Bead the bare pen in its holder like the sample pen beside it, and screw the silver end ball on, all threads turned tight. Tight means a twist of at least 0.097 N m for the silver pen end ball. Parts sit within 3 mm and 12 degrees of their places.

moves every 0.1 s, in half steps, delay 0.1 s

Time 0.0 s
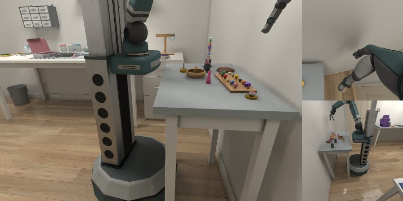C523 R583502359499600500563500422096t515488623i521606624m504606625e508431446

hold
B495500500
B482500500
B466500500
B455500500
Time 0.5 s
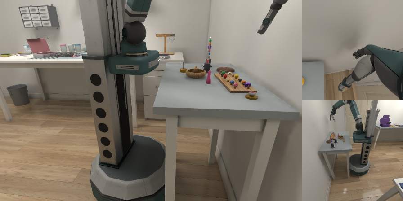C523 R579503360499600500563501423096t515488623i521606624m504606625e506431447

B454500500
B463500500
B480500500
hold
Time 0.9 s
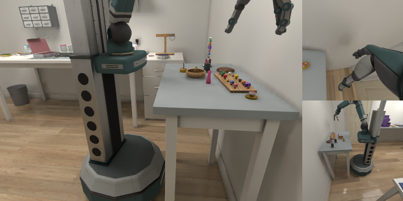C523 R562502365500600500563500422096t515488623i521606624m504606625e488430452

hold
hold
hold
hold
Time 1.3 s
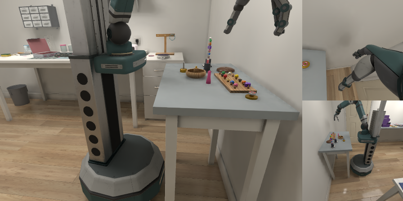C523 R562502365499600500563500422096t515488623i521606624m504606625e487431453

hold
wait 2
Rm500498500
Ri498500500m500481499
Ri496500500m500456485
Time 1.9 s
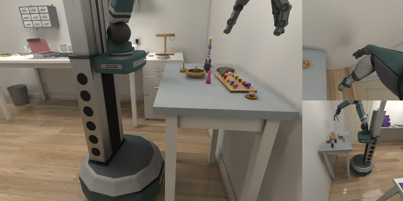C523 R562502365499600500563500422096t515488623i521606624m504606625e487431453

Ri495500500m501445462
Rm502458456
Ri498500500m502482468
hold
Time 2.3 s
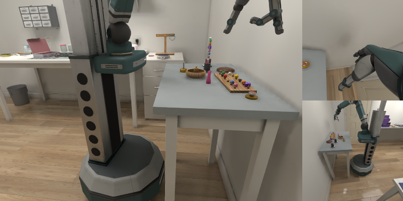C523 R562502365499600500563500422073t515488623i516605624m505548592e487431453

Rm500499494
Rt500501500i499499500m500500496
R501500510500498500500t500511501i499489501
R503502524498496500500t500514501
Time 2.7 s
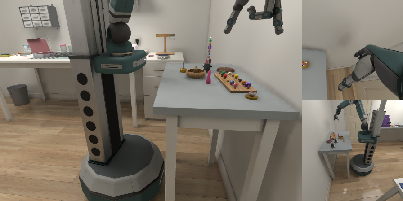C523 R562502365499600500563500422071t515488623i515605624m506544576e487431453

R505502550496490500500t500515501i500486501
R506502576494482503500t500513500i500487500
R509504596494478503500t500513500i500487500
R510506608494476503500t500513500i500488500
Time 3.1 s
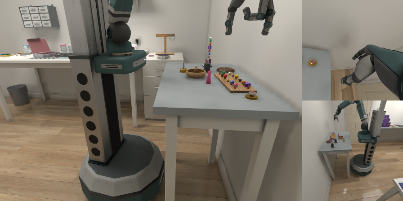C523 R563503375499600497569499428046t515505624i515588625m506544575e484427459

R510508612492474503500t500512500i500488500
R510508612492472503500t500510500i500488500
R510510612494472501500t500509500i500490500
R510510612494472501500t500508500i500495500
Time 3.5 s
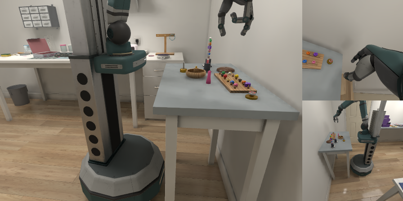C523 R564504397498600491582496442024t515520624i515573625m506544575e477423471

R510512612494470503500t500503500i500497500
R509512614494470503500t500499500
R509514614494468501500t500503499i501494499m500500498
R507514614494468501500t500501500i500499500m500500499
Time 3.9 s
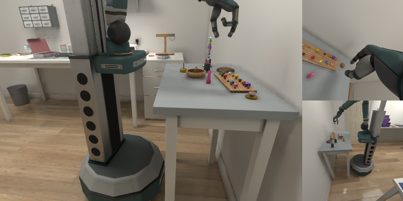C523 R566507420500599485592494461015t515525625i515568625m506544575e470421479

R506514612494468501500t500505499i500496499m500500499
R506514608494468501500t500499500i500501500m500500501
R505514600494470501500t499500500i500501500
R505512586496474500500t500499501
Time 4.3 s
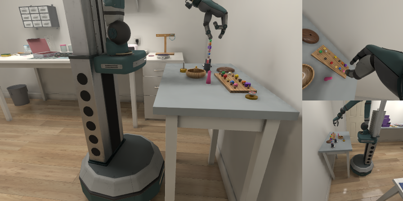C523 R566510442503598480599493484011t515528624i516564625m506544573e463420484

R505510564498480500500
R505506544498488500500
R503502526500492500500
hold
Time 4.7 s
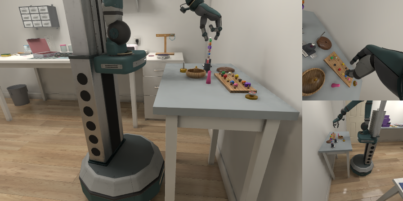C523 R567512455506597477600493499013t515527625i516566625m506544574e460420485

hold
hold
hold
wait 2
R501504494502504500500
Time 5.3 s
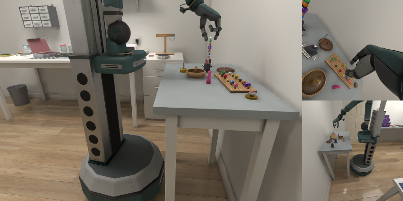C523 R567512457507597478600493501013t515527625i516566625m506544574e460420485

R505508487506510499500
R508514479510516501500
R511520471514522500500
R512524464516528498500
